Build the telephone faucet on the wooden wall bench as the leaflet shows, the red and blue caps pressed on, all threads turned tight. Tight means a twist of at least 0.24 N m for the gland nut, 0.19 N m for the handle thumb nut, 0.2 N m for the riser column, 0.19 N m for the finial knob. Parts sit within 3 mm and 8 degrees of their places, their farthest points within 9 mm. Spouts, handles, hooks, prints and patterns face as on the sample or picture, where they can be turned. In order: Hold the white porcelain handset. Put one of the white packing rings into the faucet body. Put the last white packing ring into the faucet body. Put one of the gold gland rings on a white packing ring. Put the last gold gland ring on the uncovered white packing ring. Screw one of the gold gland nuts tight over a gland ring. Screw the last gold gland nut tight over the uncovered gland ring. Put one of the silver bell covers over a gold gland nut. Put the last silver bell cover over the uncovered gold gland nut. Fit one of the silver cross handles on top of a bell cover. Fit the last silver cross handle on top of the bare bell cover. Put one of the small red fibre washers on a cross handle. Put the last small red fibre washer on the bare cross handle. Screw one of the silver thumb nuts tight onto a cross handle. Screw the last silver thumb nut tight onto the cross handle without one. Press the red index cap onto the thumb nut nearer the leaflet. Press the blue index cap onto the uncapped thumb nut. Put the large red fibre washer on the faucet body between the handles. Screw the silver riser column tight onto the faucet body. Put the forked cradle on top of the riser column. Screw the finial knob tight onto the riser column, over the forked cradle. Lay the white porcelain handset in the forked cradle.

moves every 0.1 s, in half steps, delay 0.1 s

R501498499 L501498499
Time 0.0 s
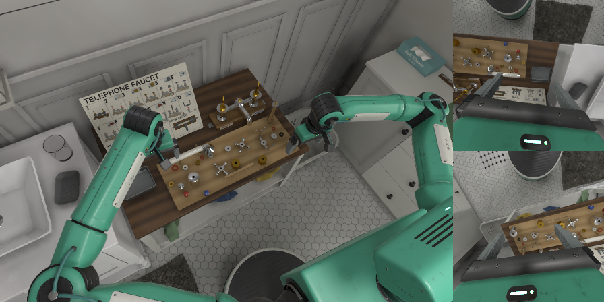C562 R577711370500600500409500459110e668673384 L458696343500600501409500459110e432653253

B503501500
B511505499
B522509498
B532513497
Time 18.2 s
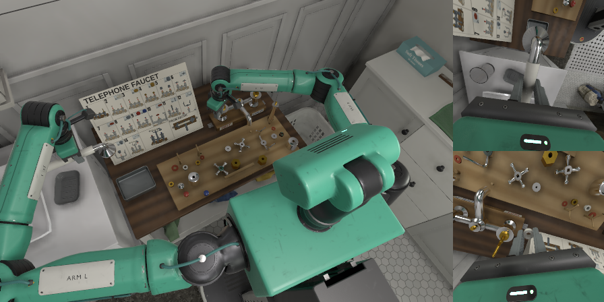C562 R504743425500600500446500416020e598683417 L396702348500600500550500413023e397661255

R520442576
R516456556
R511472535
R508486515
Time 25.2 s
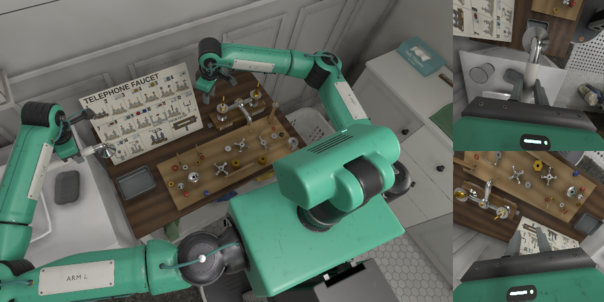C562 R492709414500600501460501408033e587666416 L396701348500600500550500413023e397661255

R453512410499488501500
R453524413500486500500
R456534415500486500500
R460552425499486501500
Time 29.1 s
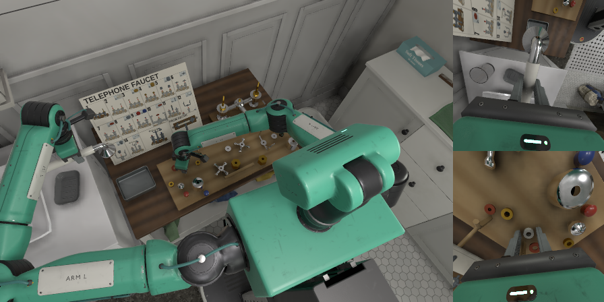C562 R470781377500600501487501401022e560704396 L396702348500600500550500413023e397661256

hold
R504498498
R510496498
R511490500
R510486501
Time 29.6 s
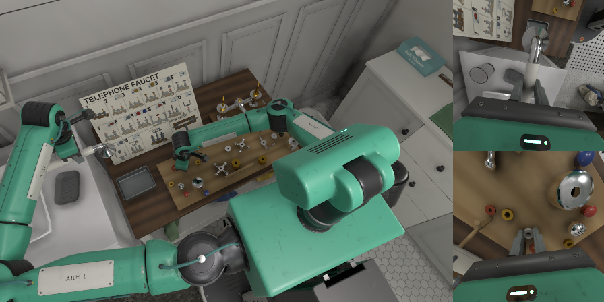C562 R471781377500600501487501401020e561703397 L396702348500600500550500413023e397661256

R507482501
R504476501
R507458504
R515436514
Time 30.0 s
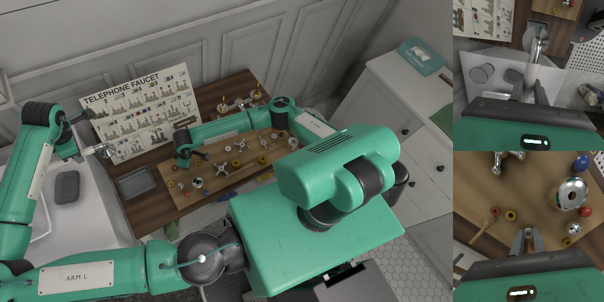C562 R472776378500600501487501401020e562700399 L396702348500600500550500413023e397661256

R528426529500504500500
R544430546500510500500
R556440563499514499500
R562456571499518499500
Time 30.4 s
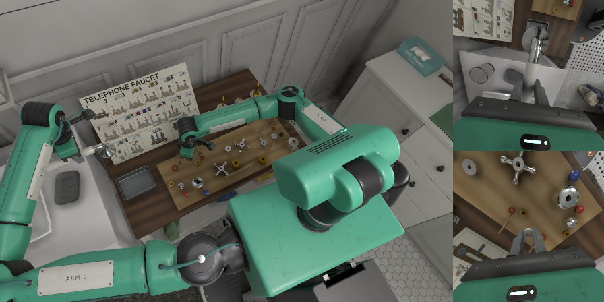C562 R477763384499600501483501401020e569694405 L396702348500600500550500413023e397661256

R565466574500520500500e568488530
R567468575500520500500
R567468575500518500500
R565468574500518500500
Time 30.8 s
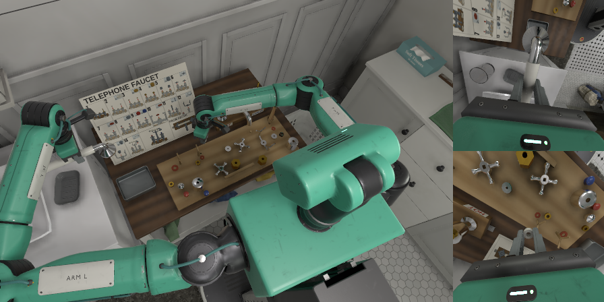C562 R491755401500600500469500405020e585689413 L396702348500600500550500413023e397661256

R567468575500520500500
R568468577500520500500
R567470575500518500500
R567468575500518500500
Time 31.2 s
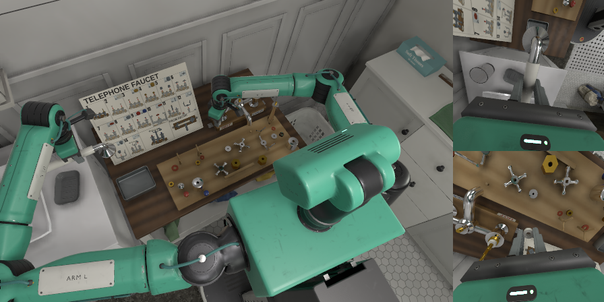C562 R505748418499600500455500411020e600685417 L396701348500600500550500413023e397661255

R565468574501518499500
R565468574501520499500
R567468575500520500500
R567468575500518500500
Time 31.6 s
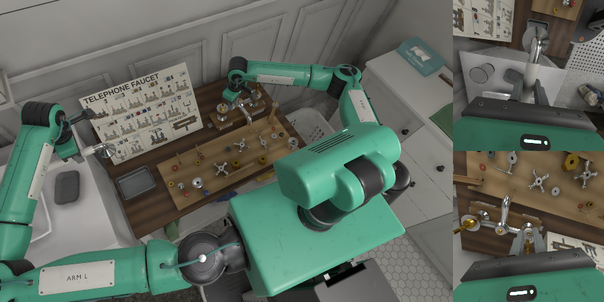C562 R520741435500600500443500418020e613680418 L396701348500600500550500413023e397661255

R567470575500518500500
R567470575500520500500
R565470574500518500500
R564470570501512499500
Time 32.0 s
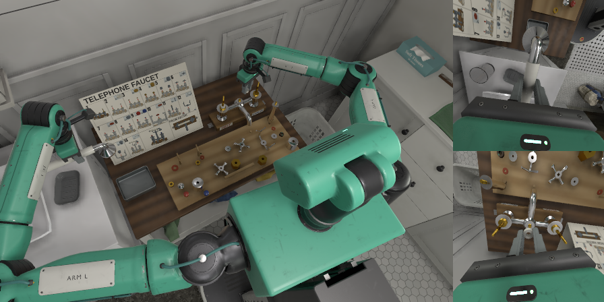C562 R534735452499600500431499428020e623676418 L396701348500600500550500413023e397661255

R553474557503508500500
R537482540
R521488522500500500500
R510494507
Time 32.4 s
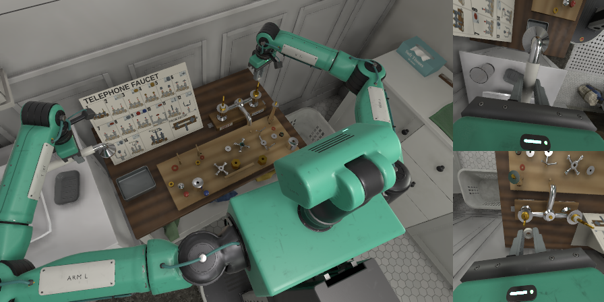C562 R545729465499600500426500432020e627673418 L396701348500600500550500413023e397661255

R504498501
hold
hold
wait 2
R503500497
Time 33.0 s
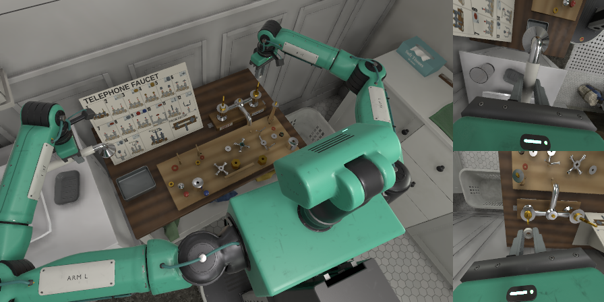C562 R546729467500600500427500432020e627673418 L396701348500600500550500413023e397661255

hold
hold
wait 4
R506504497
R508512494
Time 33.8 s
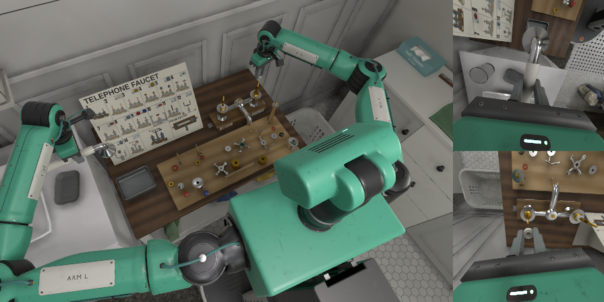C562 R546729466500600500427500432020e627673418 L396701348500600500550500413023e397661255

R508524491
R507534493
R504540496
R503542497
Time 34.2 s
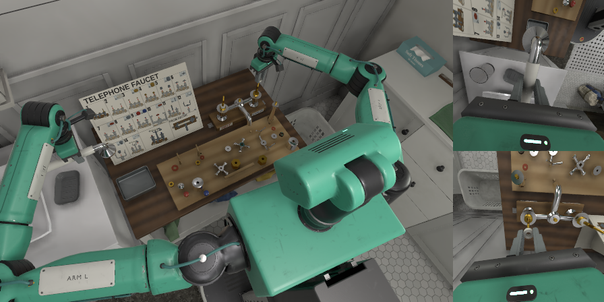C562 R547736465500600500427500432020e629676417 L396701348500600500550500413023e397661255

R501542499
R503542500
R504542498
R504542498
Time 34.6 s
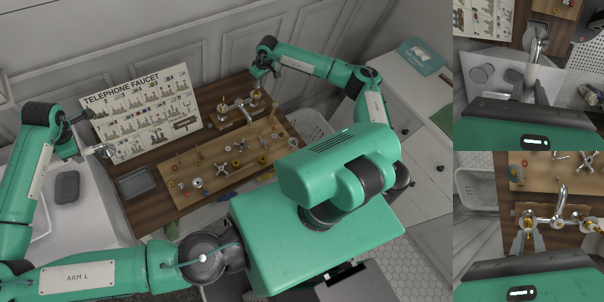C562 R547745465500600500427500432020e628680417 L396701348500600500550500413023e397661255

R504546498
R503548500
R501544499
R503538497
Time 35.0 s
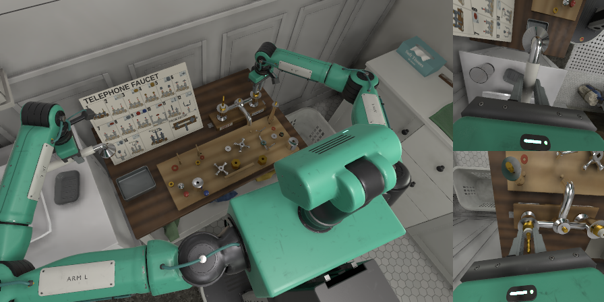C562 R547753465500600500427500432020e627684416 L396702348500600500550501413023e397661255

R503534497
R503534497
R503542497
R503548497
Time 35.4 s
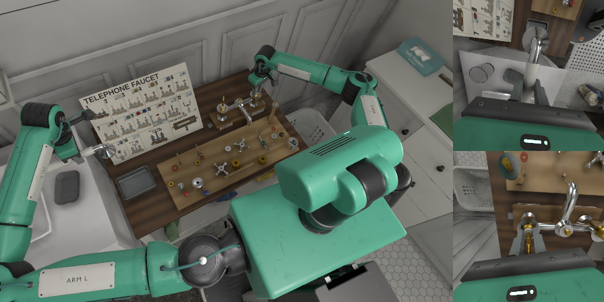C562 R547755465500600501427500432020e626685416 L396701347500600501550501413023e397661256

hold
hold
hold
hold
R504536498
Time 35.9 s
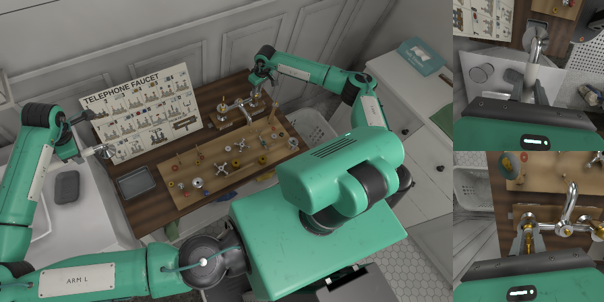C562 R547755465500600501427500432020e626686416 L397701347500600501550501413023e397661256

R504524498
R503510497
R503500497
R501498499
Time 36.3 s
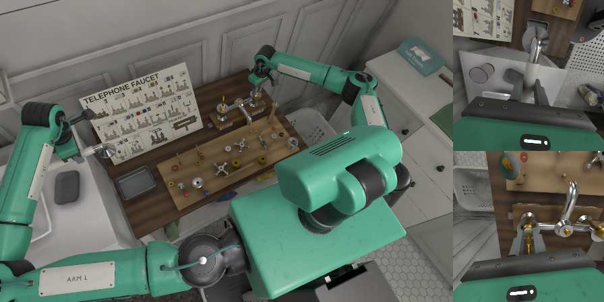C562 R547755465500600501427500432020e626686416 L396702348500600500550500413023e397661256

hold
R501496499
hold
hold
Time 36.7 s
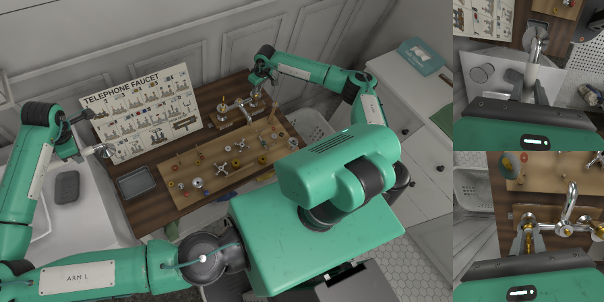C562 R547755465500600500427500432020e627685416 L396701348500600500550500413023e397661255

R501496499500500500513
hold
hold
hold
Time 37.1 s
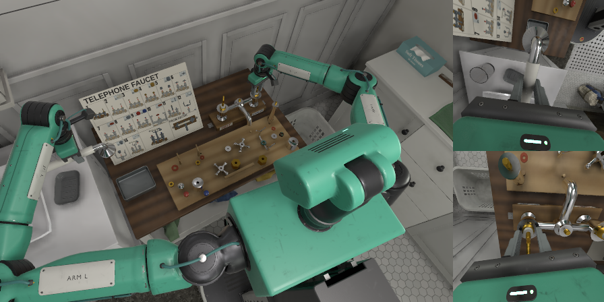C562 R547755465500600500427500432033e626685416 L396701348500600500550500413023e397661255

R504500498
hold
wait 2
R501484499
R501464499
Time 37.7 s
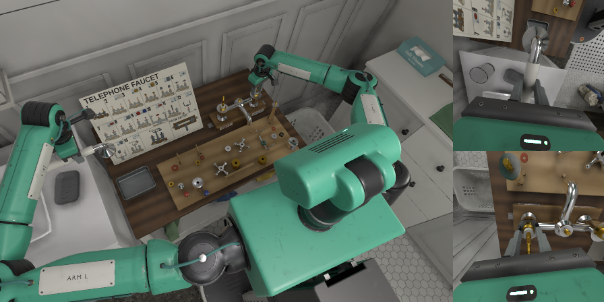C562 R547755465500600500427500432033e627685416 L396701348500600500550500413023e397661255

R504434498
R506412497
R503398497
R500398494
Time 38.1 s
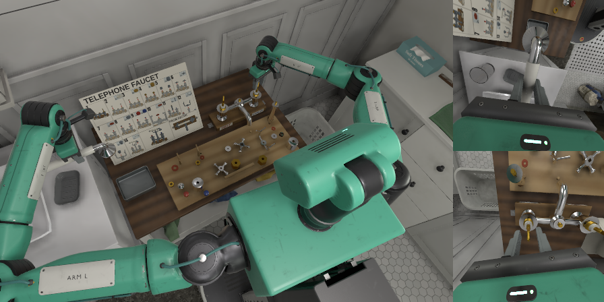C562 R547742465500600500427500432033e628679417 L396701348500600500550500413023e397661255

R494396486
R486400476500502500500
R477406466500508500500
R468414455500514500500
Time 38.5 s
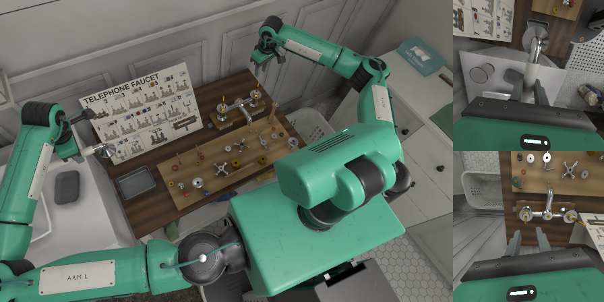C562 R545719463500600500426500433033e629669418 L396701348500600500550500413023e397661255

R460428444500520500500
R452444431500522500500
R445462424500522500500
R442476422500522500500
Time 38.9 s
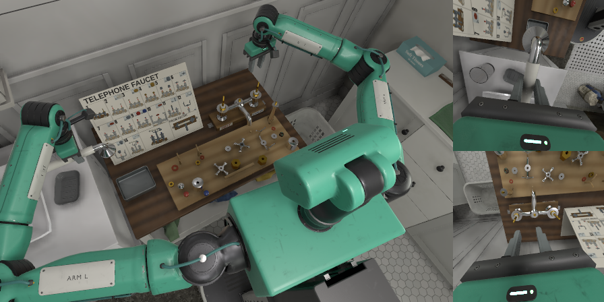C562 R535703450500600501417500444033e624663418 L396701348500600500550500413023e397661255

R440488417499522501500
R439494416499524501500
R440502417500524500500e445496501
R440510417500522500500e441498500
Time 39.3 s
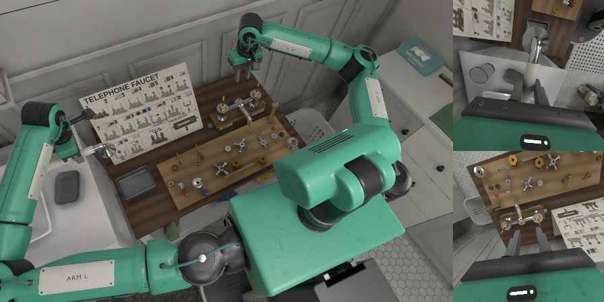C562 R521700432500600501409500459033e614661419 L396702348500600500550500413023e397661255

R442516419499522501500e442506498
R442522419499524501500
R442530422499524501500
R443536423499522501500
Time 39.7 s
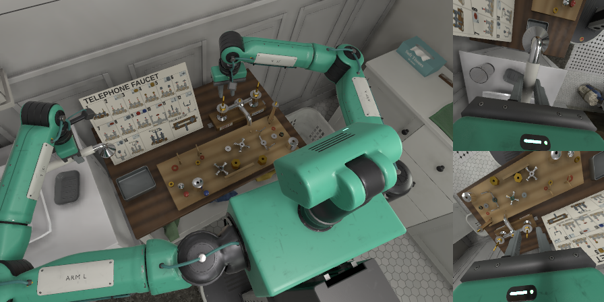C562 R507704414500600501403500476033e601661419 L396701348500600500550500413023e397660255

R446544426500522500500
R449554431500524500500
R455566440499524501500
R462578446499522501500
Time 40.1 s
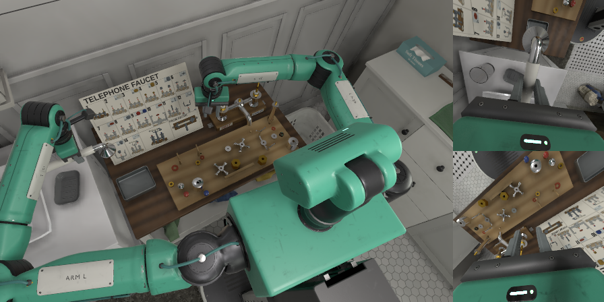C562 R493716396500600500400500496033e584669415 L396702348500600500550500413023e397660255

R470586456500522500500
R476592464500522500500
R482596472500522503500
R486598476500518503500
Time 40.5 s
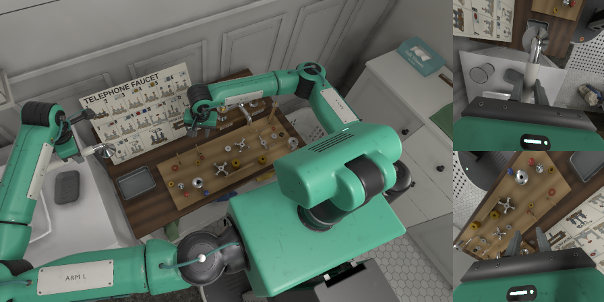C562 R486733388501600500401501511033e577677413 L396701348500600500550500413023e397660255

R489598482500512500500
R492600488500506500500
R497598492
R500592494
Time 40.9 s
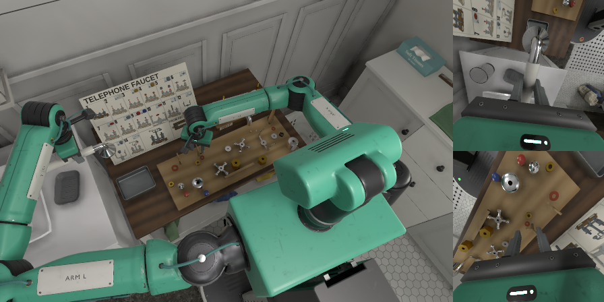C562 R483756384501600500402501521033e573689409 L396701348500600500550500413023e397660255

R503568497
R503542497
R501518499
R501502499
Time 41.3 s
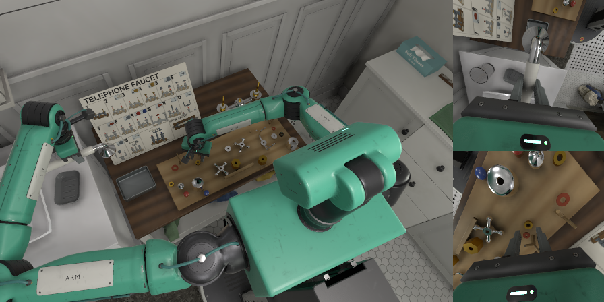C562 R483772384500600500402500521033e572697406 L396701348500600500550500413023e397660255

hold
hold
R504498498500502500500
hold
hold
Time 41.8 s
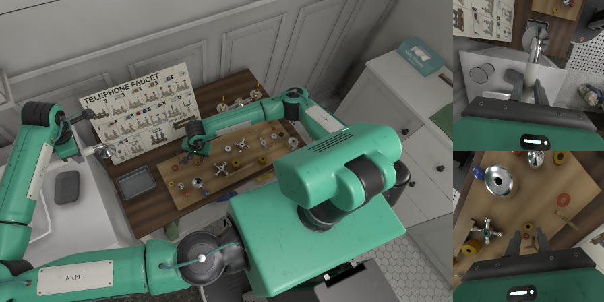C562 R483773384500600500402500522033e572698405 L396702348500600500550500413023e397660255

hold
hold
R503506500
R503516500
R503530497
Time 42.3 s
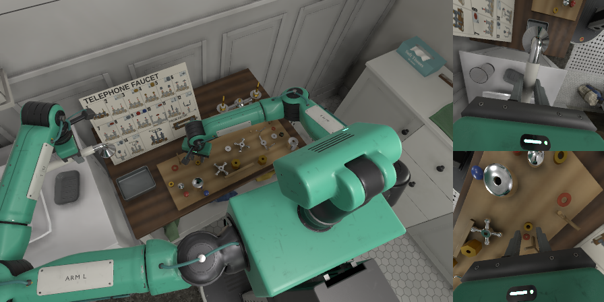C562 R483774384500600500402500522033e572698405 L396701348500600500550500413023e397660255

R503538497
R504532498
R503518500
hold
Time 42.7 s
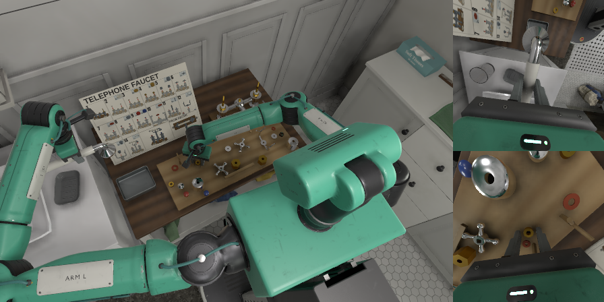C562 R483781384500600500402500522033e572701404 L396702348500600500550500413023e397660255

hold
hold
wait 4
R503498500499500501467
R503496500
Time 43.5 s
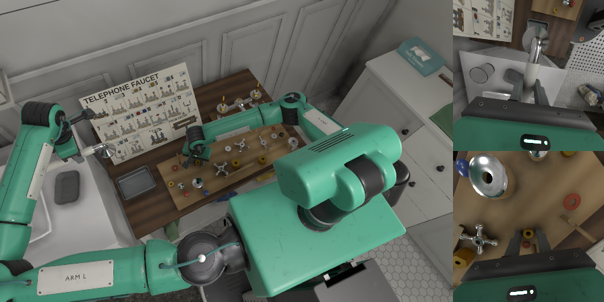C562 R483782384500600500402500522028e572702403 L396702348500600500550500413023e397660255

hold
hold
R501492499
R503482500
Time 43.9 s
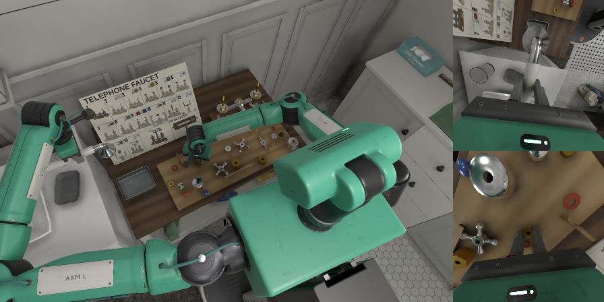C562 R483781384500600500402500522019e572702404 L396702348500600500550500413023e397660255

R503460500
R503434500
R504414501
R504402501
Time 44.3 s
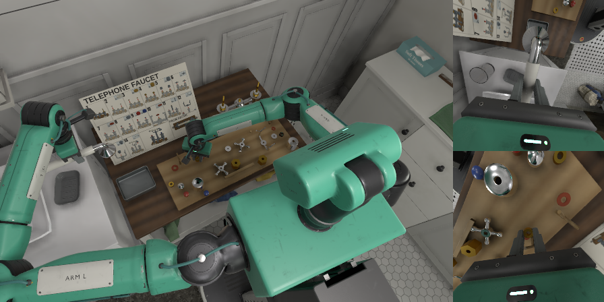C562 R483770384499600500402500522019e573698406 L396702348500600500550500413023e397660255

R506398503
R507396507
R509396511501500499500
R509396514
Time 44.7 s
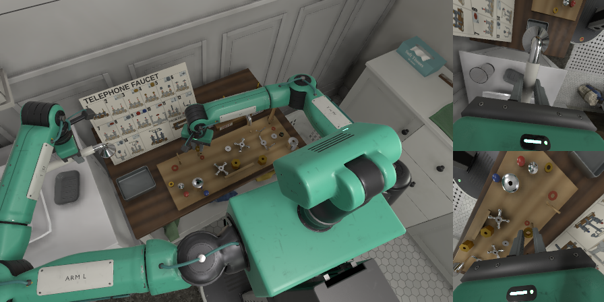C562 R484748385500600500402500522019e575686410 L396702348500600500550500413023e397660255

R511398518
R515402525
R520410535
R525424547
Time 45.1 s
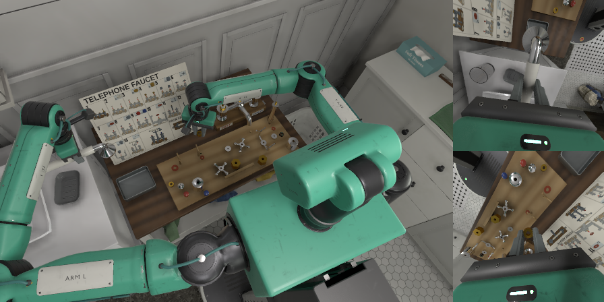C562 R486726390500600500402500522019e577674413 L396702348500600500550500413023e397660255

R531448564
R536474579
R539488588501498501500
R540494592
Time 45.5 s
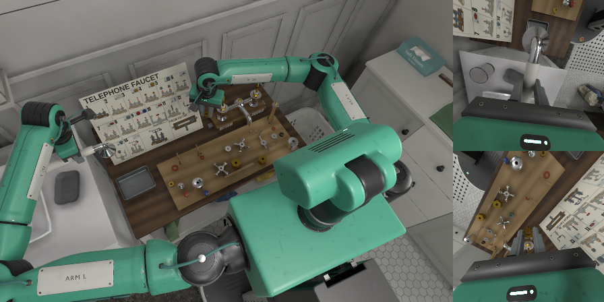C562 R493717406500600500402500522019e585667416 L396701348500600500550500413023e397660255

R542496590500500500500
R542496590
R542500590
R542510590
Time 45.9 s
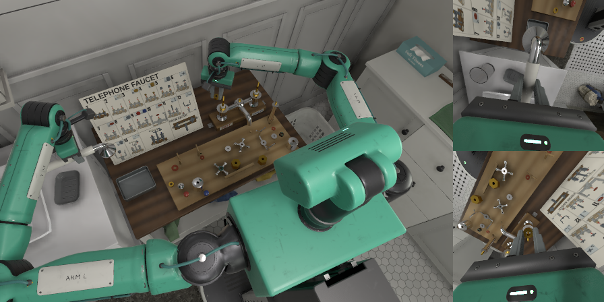C562 R501716427500600500402500521019e594667418 L396701348500600500550500413023e397660255

R536526579
R528544558
R518550536
R509540517
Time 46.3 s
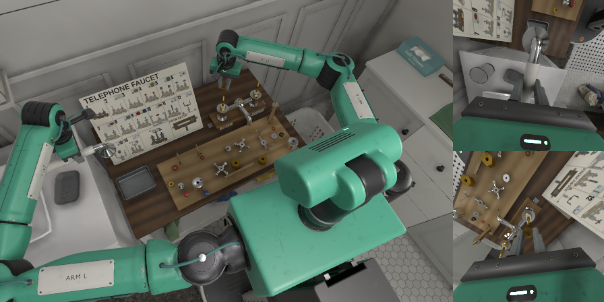C562 R508725443500600500402500521019e599671418 L396701348500600500550500413023e397660255

R504526504
hold
R504500498
R504498498
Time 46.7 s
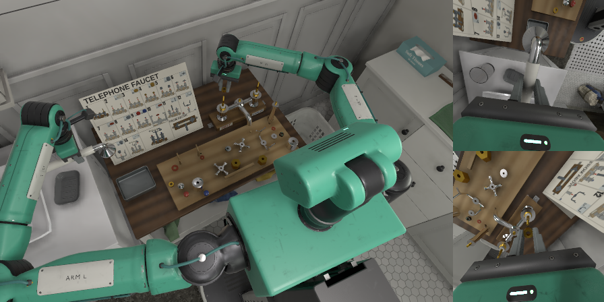C562 R508728444500600500402500521019e600672418 L396702348500600500550500413023e397660255

hold
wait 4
R503504497
R503512494
R503522494
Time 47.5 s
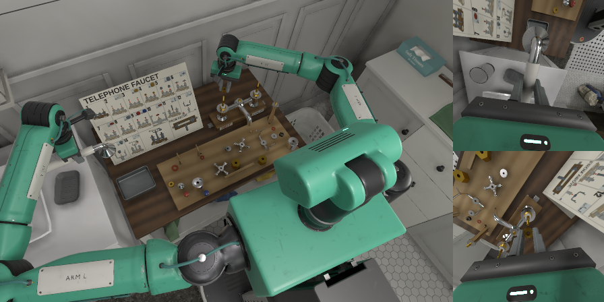C562 R508729444500600500402500521019e600673418 L396701348500600500550500413023e397660255

R503532494
R503536497
R501538499
R503540500
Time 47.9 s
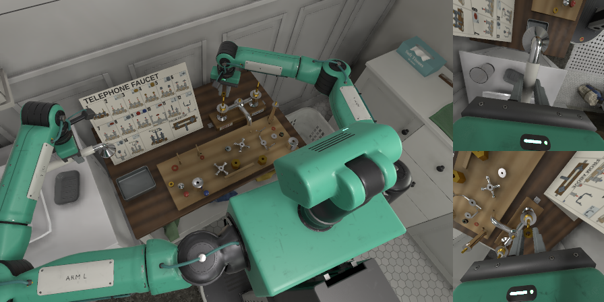C562 R508737443500600500402500521019e599677418 L396701348500600500550500413023e397660255

R504540498
R504538498
R503540497
R501536499
